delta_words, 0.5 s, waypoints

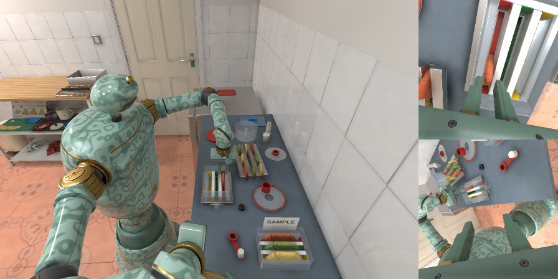R -39 483 261, 12 71 70, -14 71 -69, 46. L 40 712 710, -1 100 -2, -100 -1 3, 19. Base. Camera 790, -2 59 80, 100 4 0

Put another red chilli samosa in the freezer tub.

R right 0 L right 48 up 67 away 61 ccw 2 open 6 B500500500
